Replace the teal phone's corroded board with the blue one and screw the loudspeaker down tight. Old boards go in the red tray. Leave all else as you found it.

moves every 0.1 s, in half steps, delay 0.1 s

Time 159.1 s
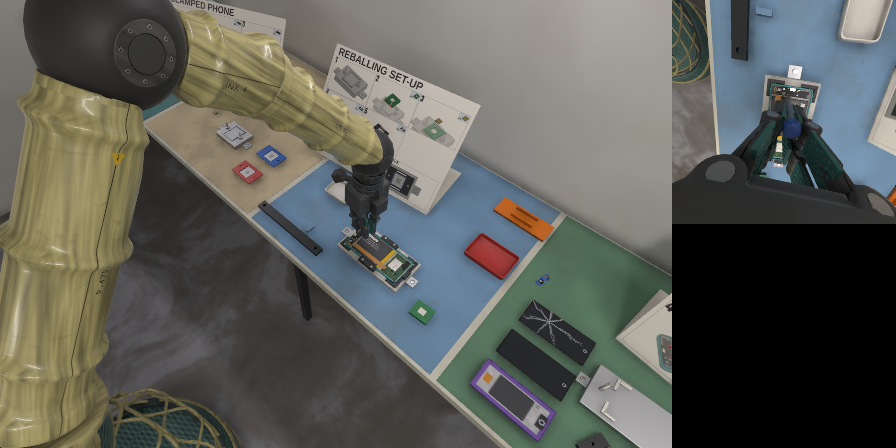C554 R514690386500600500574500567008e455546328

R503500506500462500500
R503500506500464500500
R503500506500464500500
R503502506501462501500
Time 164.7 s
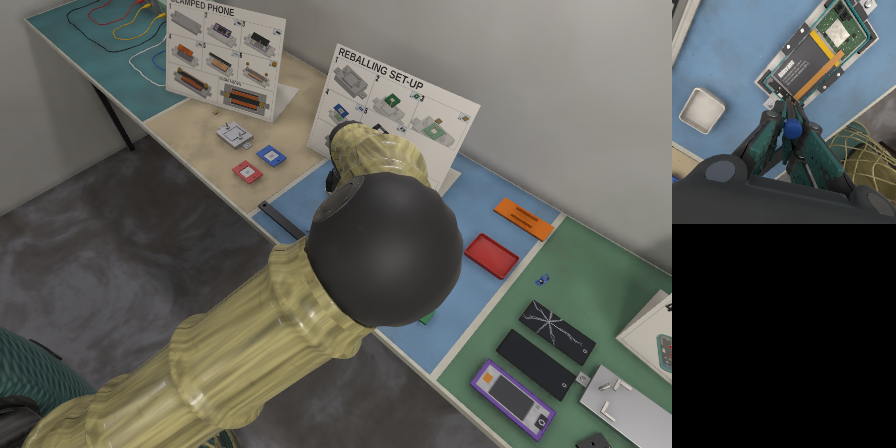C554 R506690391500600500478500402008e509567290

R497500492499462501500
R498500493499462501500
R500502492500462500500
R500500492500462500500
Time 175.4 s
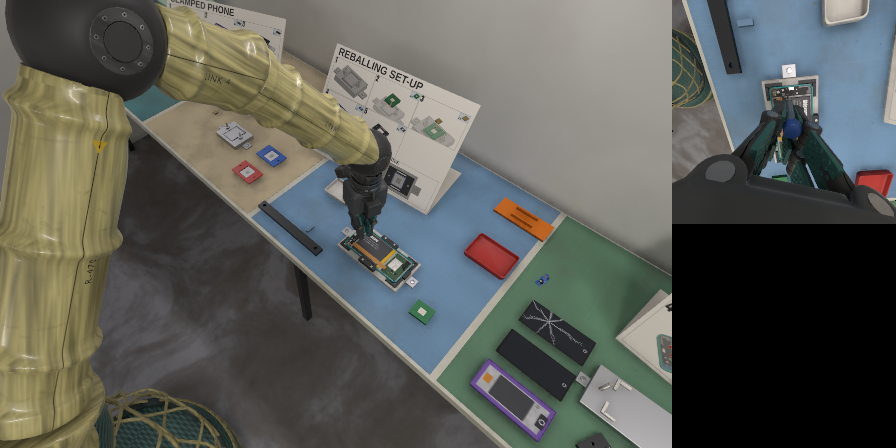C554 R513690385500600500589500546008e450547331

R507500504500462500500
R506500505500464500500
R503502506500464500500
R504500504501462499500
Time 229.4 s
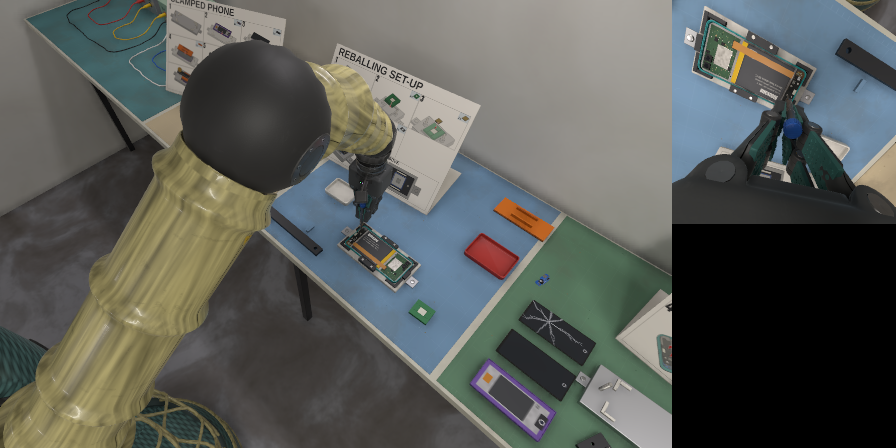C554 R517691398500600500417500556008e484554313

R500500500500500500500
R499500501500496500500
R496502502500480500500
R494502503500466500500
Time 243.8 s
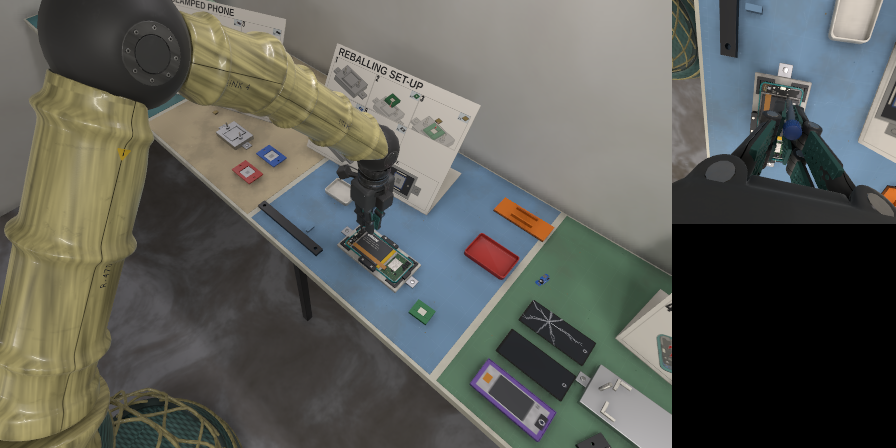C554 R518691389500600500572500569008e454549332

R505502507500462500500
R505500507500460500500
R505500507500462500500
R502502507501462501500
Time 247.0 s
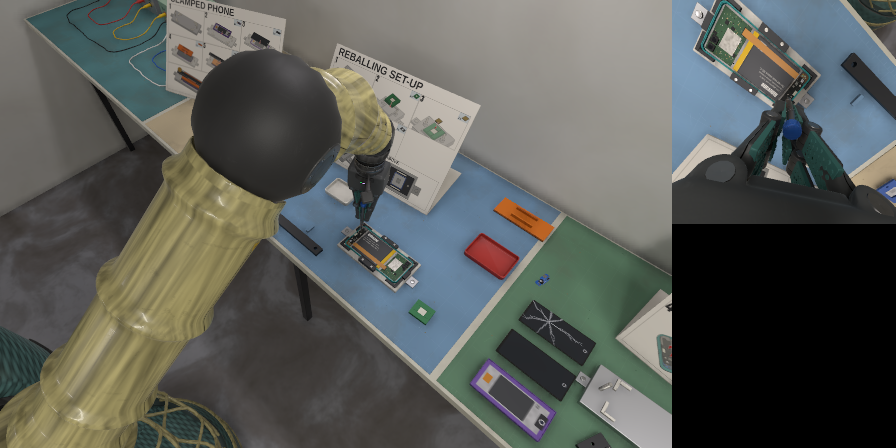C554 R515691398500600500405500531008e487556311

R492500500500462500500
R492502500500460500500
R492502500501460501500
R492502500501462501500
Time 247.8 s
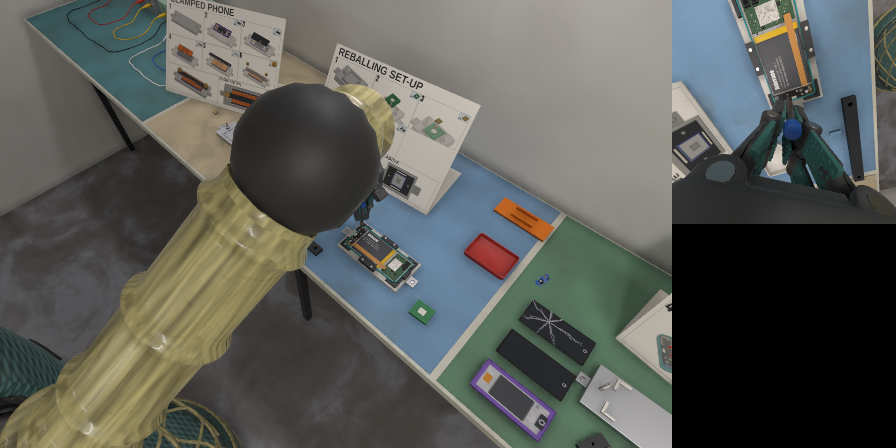C554 R512691398500600500404500474008e494559306

R491502498501460501500
R491502498501460501500
R493502496499462501500
R493502496499462501500
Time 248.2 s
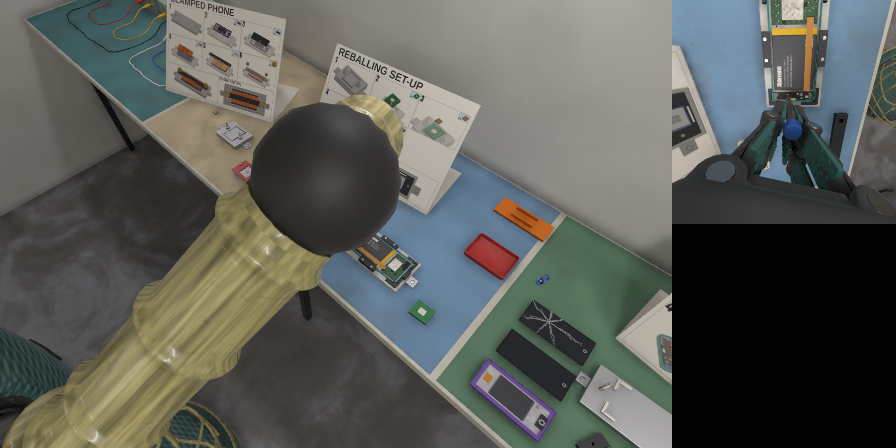C554 R511691398500600500415500447008e498561303

R493500496500462500500
R494502495501462501500
R494502495501462501500
R495502493500462500500
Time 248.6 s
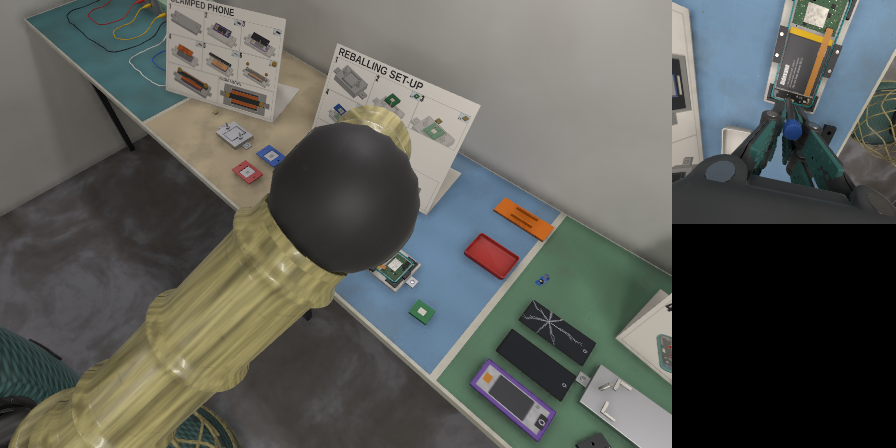C554 R509691397500600500434500425008e502563299

R494502495499462501500
R495500493499460501500
R495500493500462500500
R497502492501462501500
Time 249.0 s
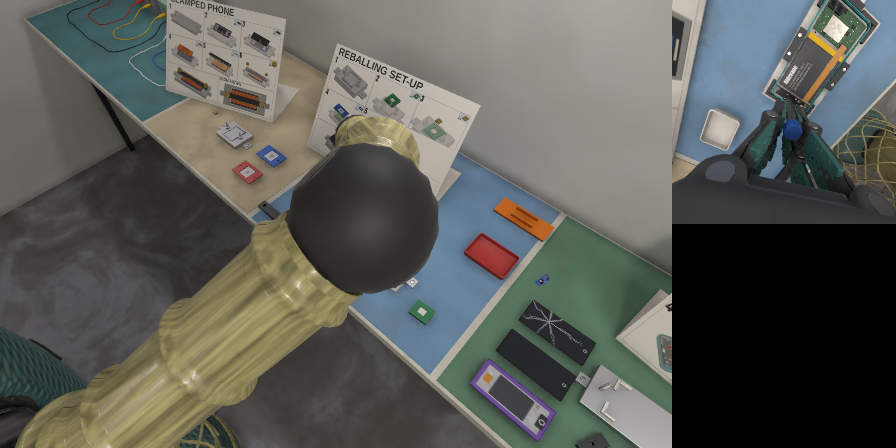C554 R509691395500600500456500410008e504565297

R495502493499462501500
R497502492499462501500
R497500492500462500500
R500500492500460500500
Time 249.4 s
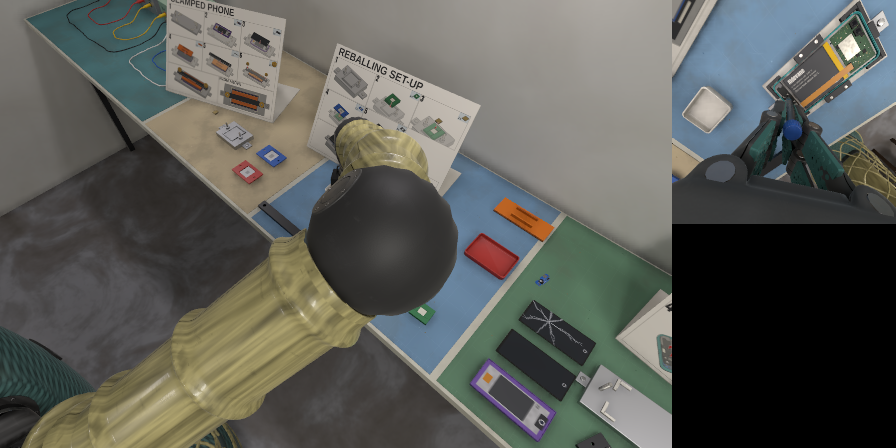C554 R508691394500600500484500401008e508567293

R500500492499462501500
R501502493499462501500
R500502492500462500500
R500500492500462500500
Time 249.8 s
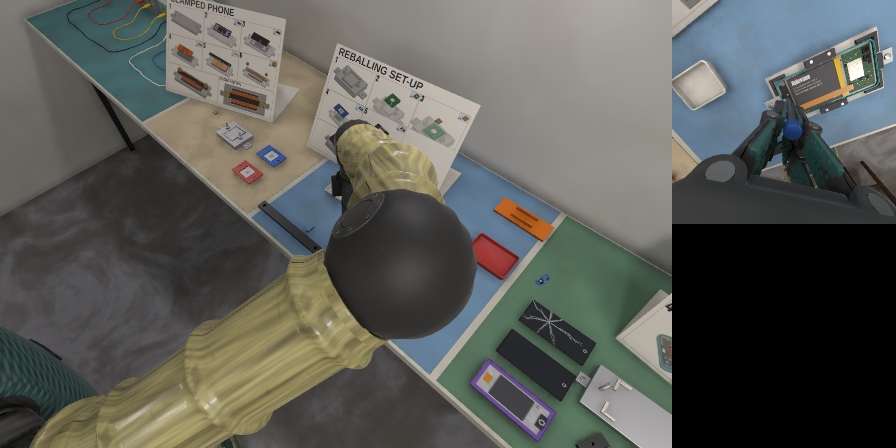C554 R508691392500600500513500401008e511570290

R501500493499462501500
R501502493499462501500
R501502493500462500500
R503500494500462500500
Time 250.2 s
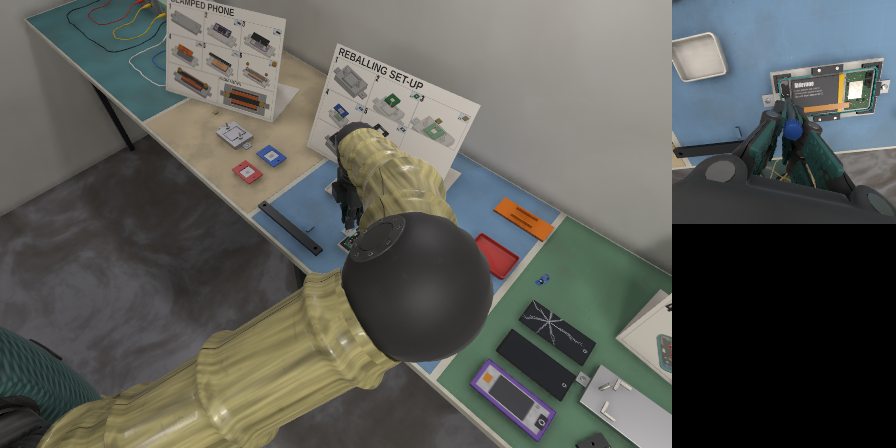C554 R509691390500600500544500410008e515574286

R503500494499462501500
R505500494499462501500
R504502493500462500500
R505500494500462500500
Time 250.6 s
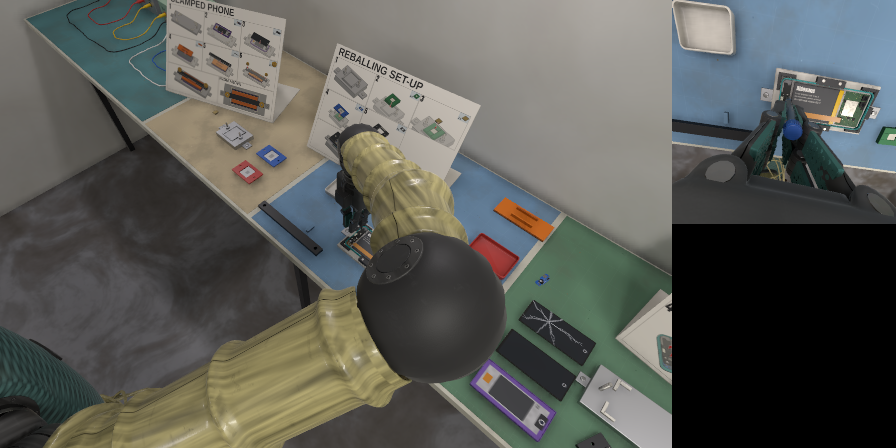C554 R510691389500600500568500427008e518577283

R504500496500462500500
R506500497500462500500
R506500497500462500500
R506500497500460500500
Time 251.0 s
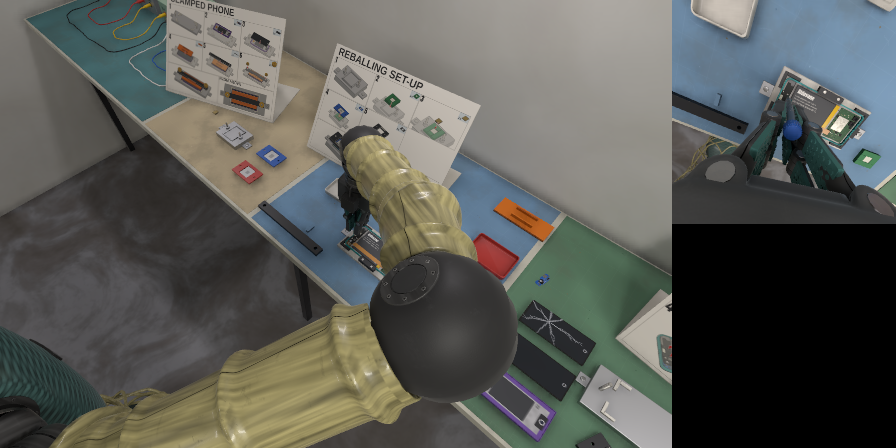C554 R511691388500600500586500450008e520580281

R506500497500466500500
R503500497499482499500
hold
R499500501500500500500
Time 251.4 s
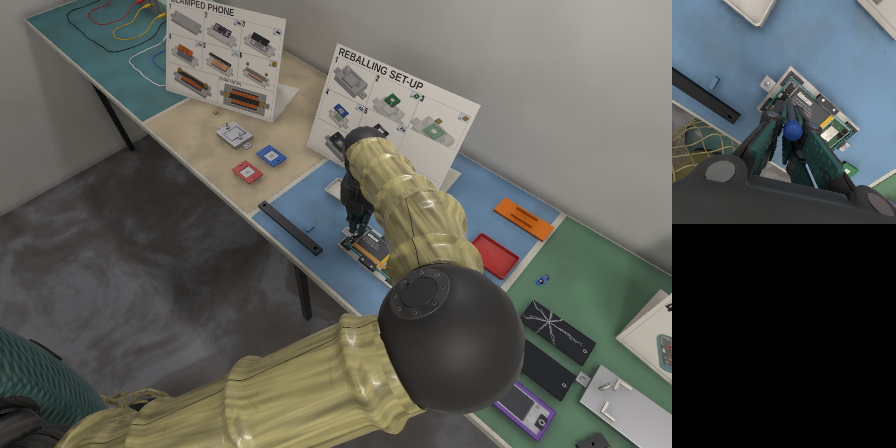C554 R512691388500600500593500464008e521581280

R500500500500500500500
hold
R500500500500498500500
R500500500500490500500
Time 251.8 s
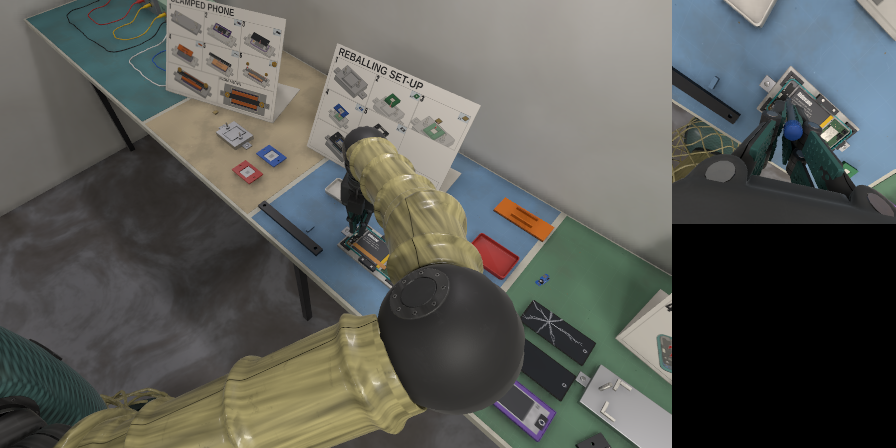C554 R512691388500600500594500465008e521581279

R501498499500482500500
R501498499500480500500
R501498499500480500500
R501498499500478500500
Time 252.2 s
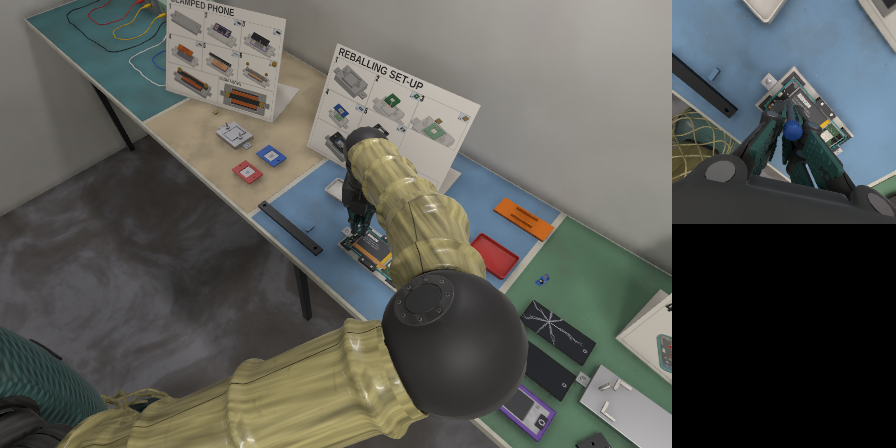C554 R513691387500600500598500479008e522583278

R500498500500480500500
R500498500500482500500
R499500499499484499500
R499500499500486500500e506508497
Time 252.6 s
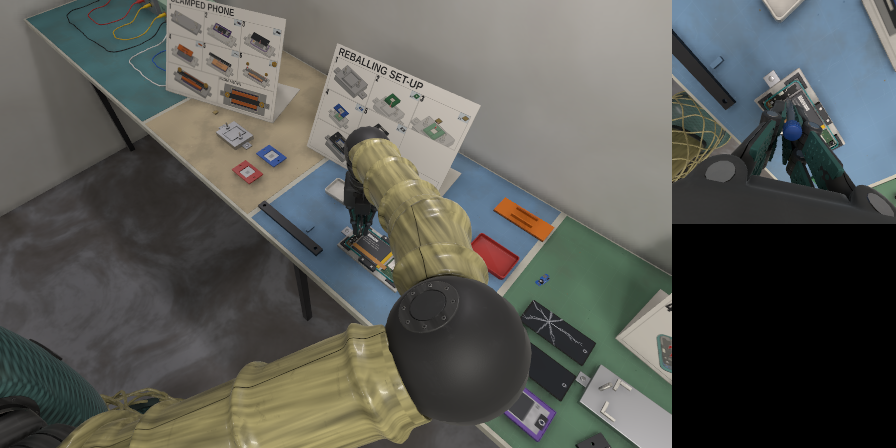C554 R513690387500600500600500493008e523584278

R496498499500490500500
R497498497500492500500
R496496499
R496494499500498500500
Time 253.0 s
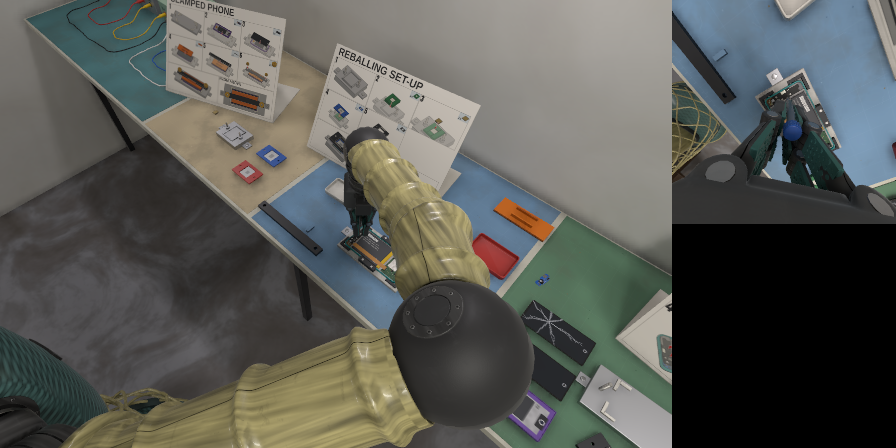C554 R512690387500600500600500499008e524584277

R496494496500506500500
R491498483500524500500
R486498471500540500500e498488479
R483498465500546500500e497486473
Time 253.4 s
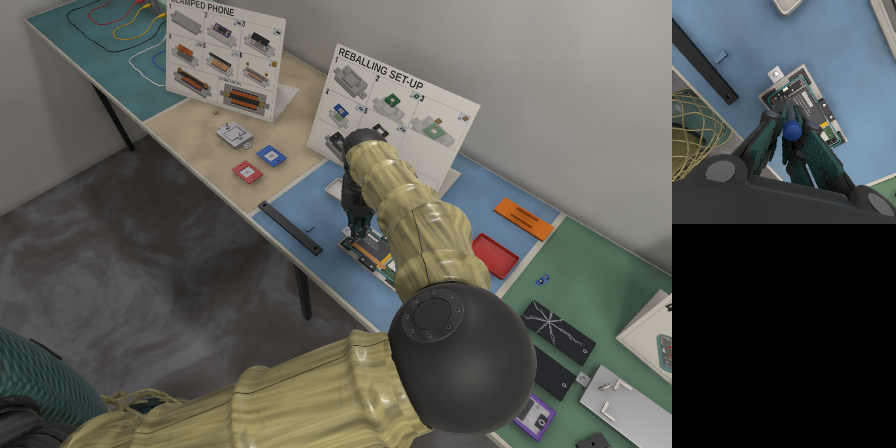C554 R511690383500600500599500483008e523582274

R485500469500542500500e495486479
R491500483500524500500e497492489
hold
hold
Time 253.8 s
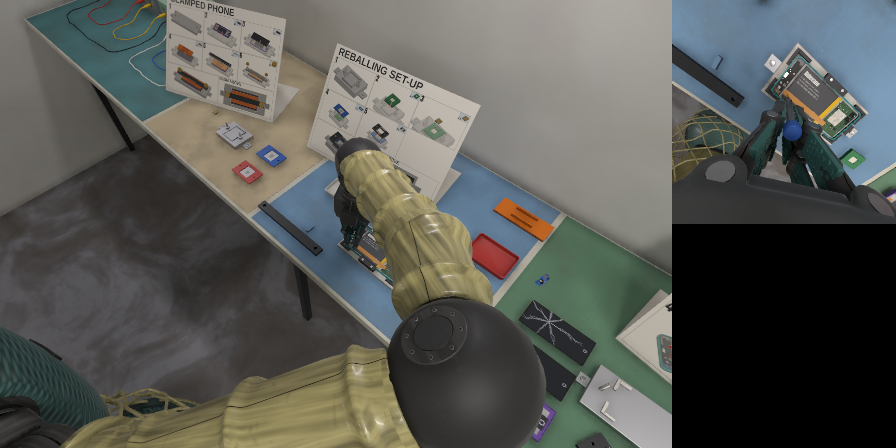C554 R509690379500600500593500464008e523581271

hold
hold
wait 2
R497500500500508500500
R492500506500542500500
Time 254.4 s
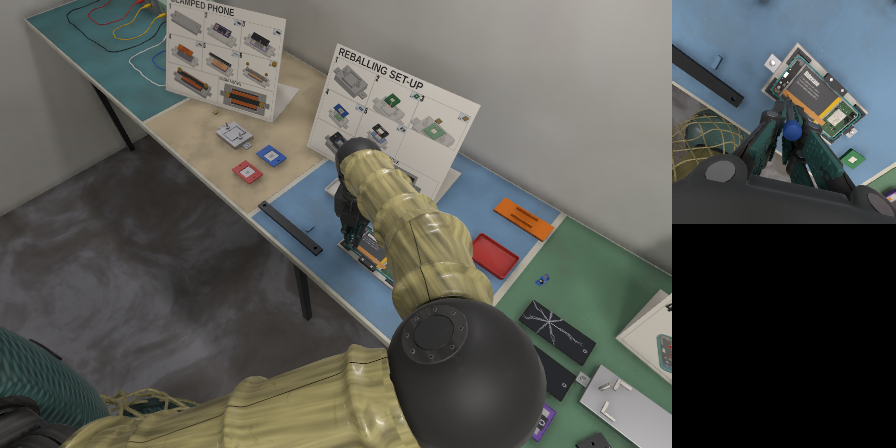C554 R509690379500600500593500462008e522580272

R485498511499580499500
R482498516499600499500e467458535
R484498518500606500500e466460537
R490498520500608500500e461456543
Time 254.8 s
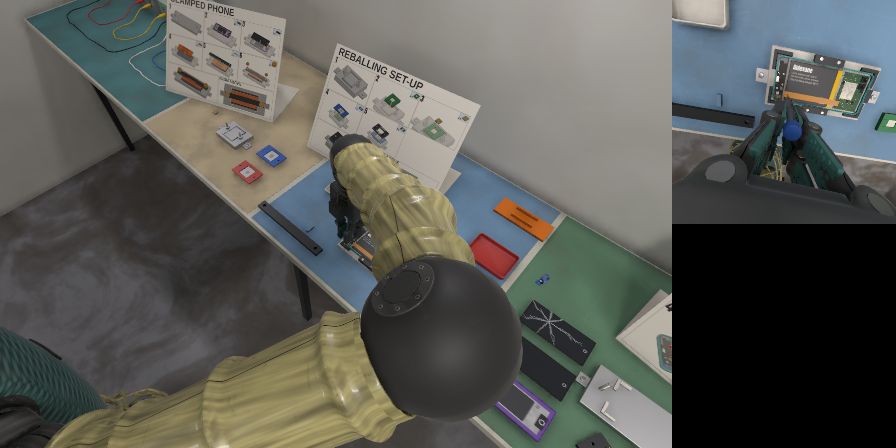C554 R506690383500600500547500412008e516572279

R495498523500610500500e455454549
R497500524499612499500e451456550
R500498524499614499500e448458550
R507498522501614499500e445460550
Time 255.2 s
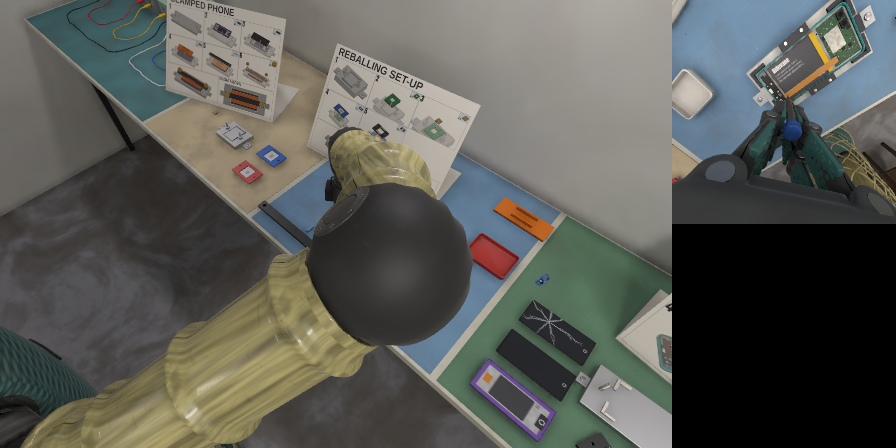C554 R505690388500600499466499406008e506563290

R511498521501612499500e444462549
R513498518500612500500e443464550
R516498515499612499500e441468552
R520498510499612499500
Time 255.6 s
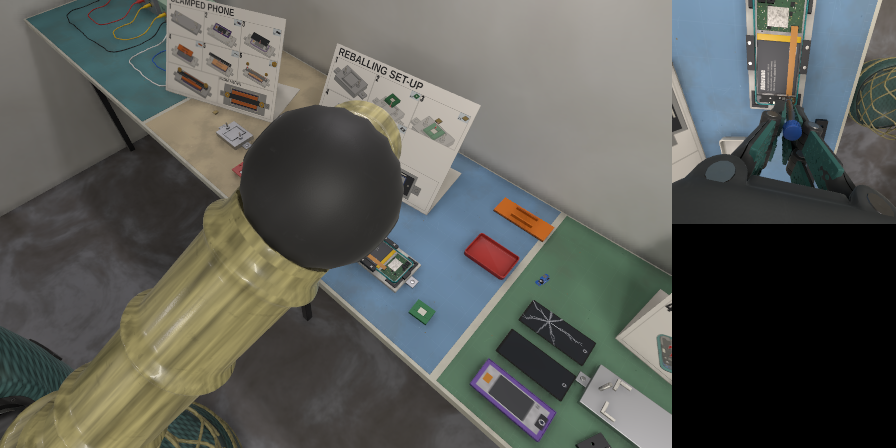C554 R508690392500600500407500464008e493555301

R520500505500610500500
R520498502501610499500
R520498496499612499500
R517498494499612499500
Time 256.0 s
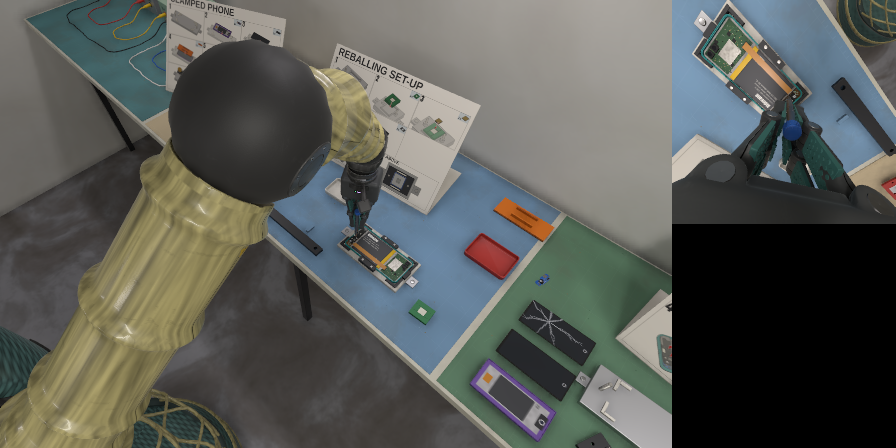C554 R513690392500600500411500546008e480550311

R515500489499612499500
R514500485499610499500e442488539
R508500483500610500500e444490538
R503500481500612500500e435490544
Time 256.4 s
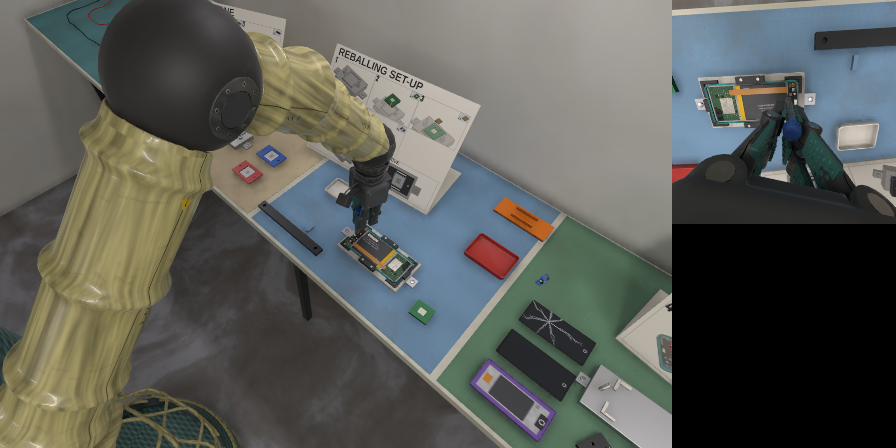C554 R516690390500600500465500594008e470547318

R499498480499612499500e430494547
R495498482499612499500
R492498482499612499500
R488500484499610499500
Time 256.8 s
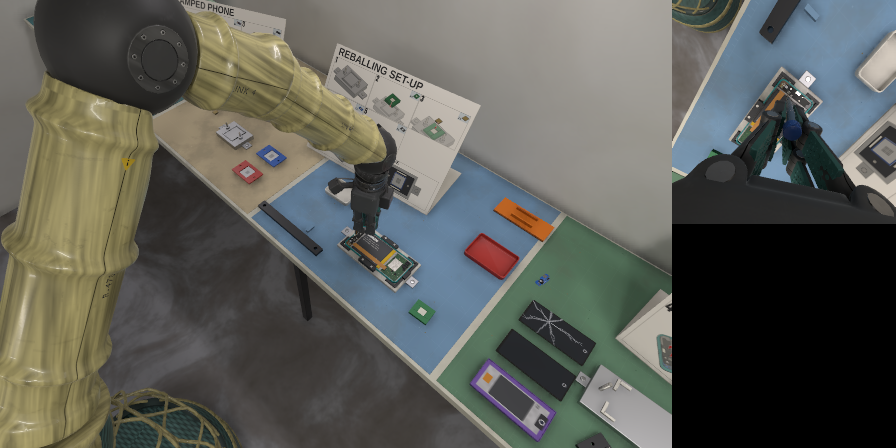C554 R515690385500600500557500582008e451546330

R484500488499612499500
R480498492500612500500
R479500497500612500500
R479500499499610499500
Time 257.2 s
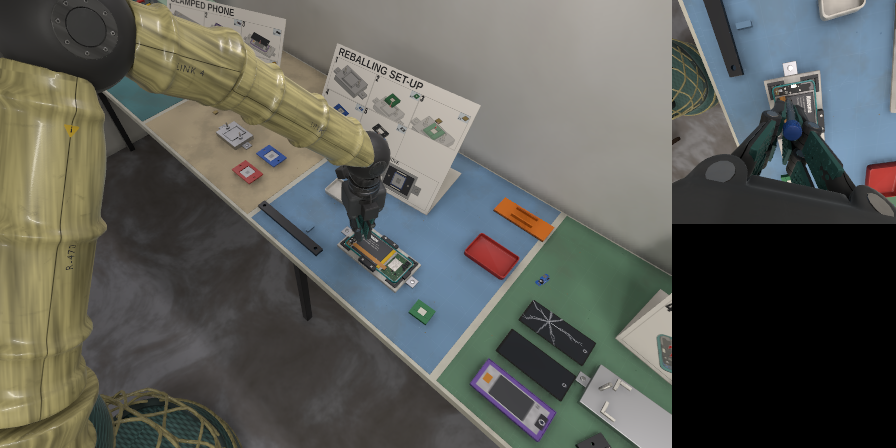C554 R511690383500600500599500512008e434550342

R478500504499610499500e421534550
R479500508499604499500e445526533
R485498511500594500500e474510514
R489500509500578500500e489502503
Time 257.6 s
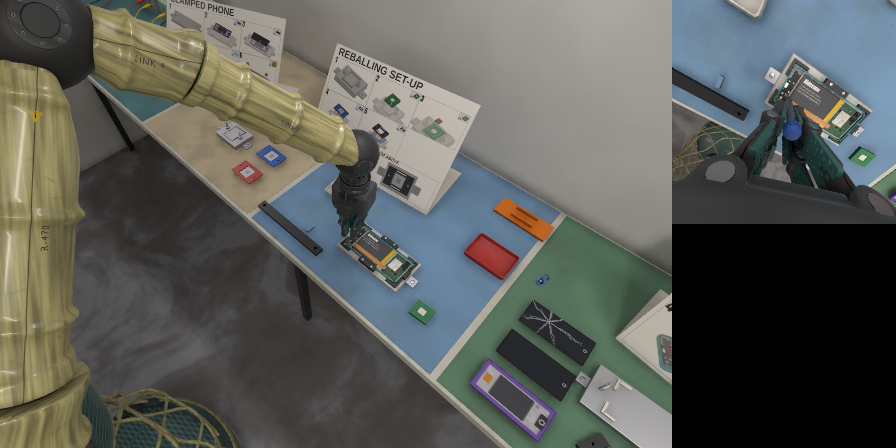C554 R507690385500600500579500439008e422555349

R493500505500546500500e494500500
R496500502500516500500
hold
hold
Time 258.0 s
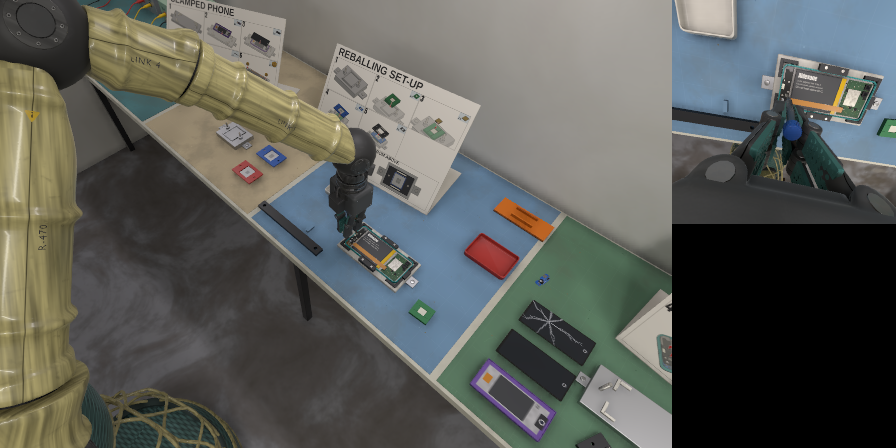C554 R506690385500600500564500423008e421556349

hold
hold
R502500504
R503500506
R502500504
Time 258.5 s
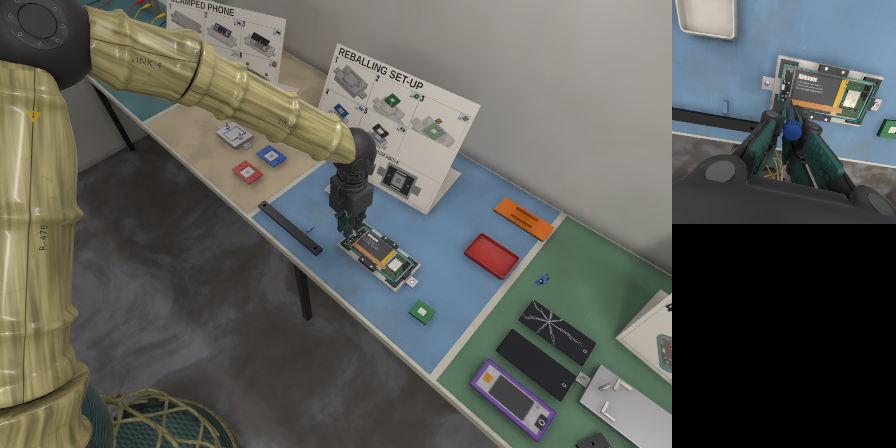C554 R507690386500600500565500424008e421556350

hold
hold
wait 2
R500500500
R500502500
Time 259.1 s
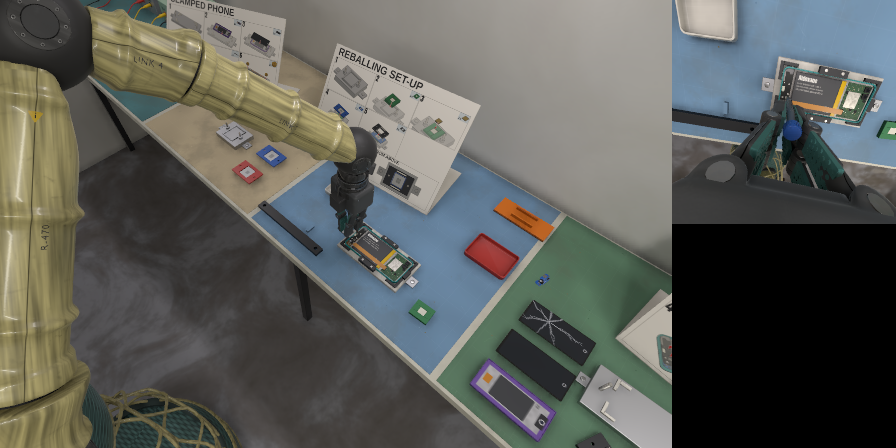C554 R507690386500600500565500424008e421556350

hold
hold
hold
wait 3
R501500499500492500500
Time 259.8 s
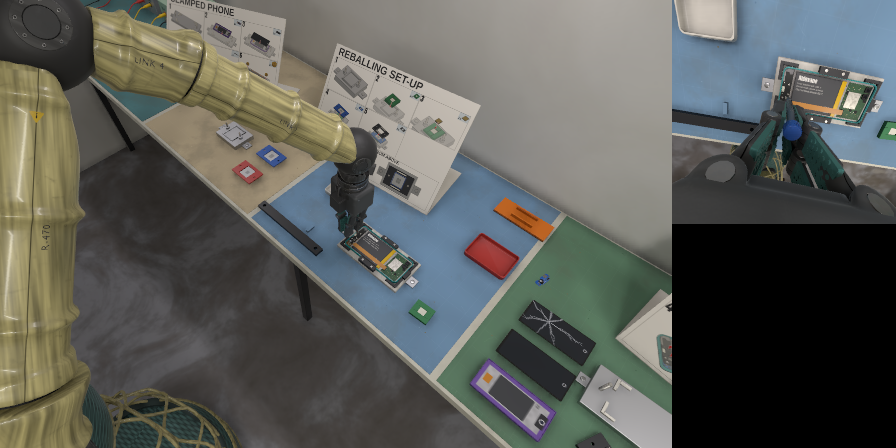C554 R507690386500600500565500424008e422556350

R504500496500476500500
R505500494500466500500
R505500494500464500500
R504500496500462500500
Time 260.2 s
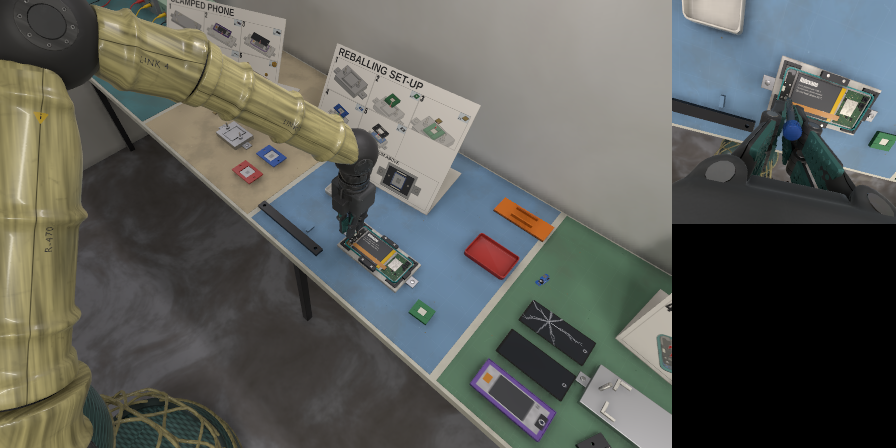C554 R508691385500600500578500437008e426554347

R504500498500462500500
R506500497500462500500
R507500495501462501500
R507500495501464501500
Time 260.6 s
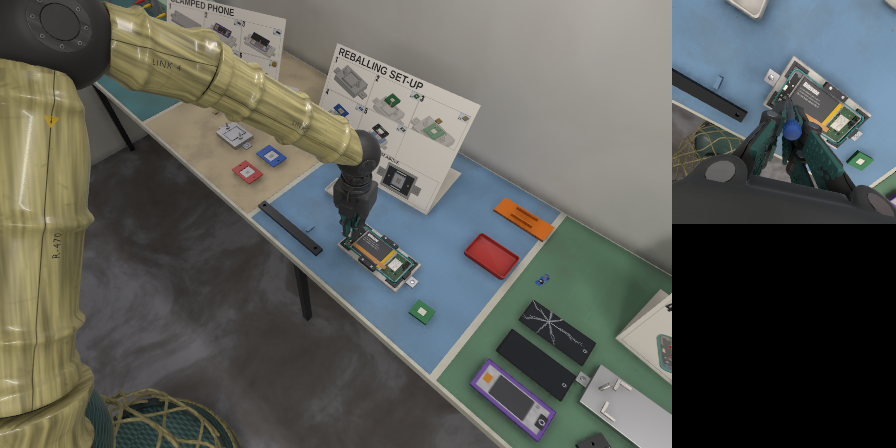C554 R509691385500600500592500462008e432551343

R508500497500464500500
R507500498500462500500
R507502501500462500500
R508502500500464500500
